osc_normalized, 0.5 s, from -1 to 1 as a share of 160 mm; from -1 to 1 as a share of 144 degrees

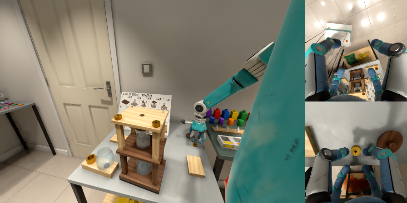R 260 -634 56, 1 0 -100, -32 -95 -1, 39, tips 0 -27 123, 26 0 123, 0 26 123, -27 0 123. L 307 320 528, 1 0 -100, 63 77 0, 77, tips 0 45 123, 45 0 123, 0 -46 123, -46 0 123. Base. Head -50 20. Camera 136 -71 485, 61 -72 -34, -77 -64 0

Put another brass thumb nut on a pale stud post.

[-0.004, -0.004, -0.068, 0.000, 0.000, 0.000, 0.37, 0.000, 0.000, 0.000, 0.000, 0.000, 0.000, 0.000, 0.000, 0.000, 0.000, 0.000, 0.000, 0.000, 0.000, 0.000, 0.000, 0.000, 0.000, -0.23, 0.000, 0.000, 0.000, 0.000, 0.000, 0.000, 0.000, 0.000, 0.000, 0.000, 0.000, 0.000, 0.000, 0.000, 0.000, 0.000, 0.000]
